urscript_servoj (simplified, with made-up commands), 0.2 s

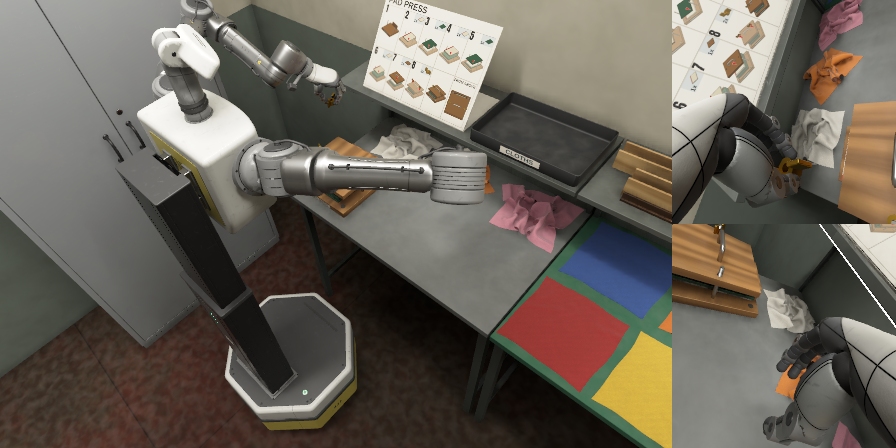R joints 75 84 -110 120 78 -13 -1, 540 -336 978, 0 0 -100, 59 81 0, 54, tips 13 15 134, 25 86 136, 6 86 135, -11 87 131. L joints 83 66 -96 136 36 -57 59, 563 134 1110, 18 19 -97, -72 69 1, 16, tips 16 -35 134, 26 -66 135, 7 -67 136, -11 -46 60. Torso joints 851. Base. Camera -288 -924 2050, 38 53 -76, 70 -70 -14
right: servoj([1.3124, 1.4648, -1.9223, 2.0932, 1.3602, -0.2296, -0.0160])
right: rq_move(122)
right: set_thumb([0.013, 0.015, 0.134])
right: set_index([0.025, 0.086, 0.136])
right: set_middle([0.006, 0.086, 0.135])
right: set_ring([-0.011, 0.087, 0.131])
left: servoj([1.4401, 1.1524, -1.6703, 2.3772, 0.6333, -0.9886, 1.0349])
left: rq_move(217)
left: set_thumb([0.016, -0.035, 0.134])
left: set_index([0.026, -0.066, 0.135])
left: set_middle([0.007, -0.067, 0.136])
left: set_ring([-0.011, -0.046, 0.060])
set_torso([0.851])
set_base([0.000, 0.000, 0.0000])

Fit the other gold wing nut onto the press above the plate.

right: servoj([1.3149, 1.4677, -1.9228, 2.0963, 1.3611, -0.2314, -0.0155])
right: rq_move(121)
right: set_thumb([0.013, 0.016, 0.134])
left: servoj([1.4008, 1.0033, -1.6815, 2.3882, 0.5382, -1.1970, 1.2574])
left: rq_move(253)
left: set_thumb([0.015, -0.046, 0.131])
left: set_index([0.025, -0.063, 0.134])
left: set_middle([0.007, -0.060, 0.133])
left: set_ring([-0.011, -0.045, 0.061])
set_torso([0.850])
set_base([0.000, 0.000, 0.0001])
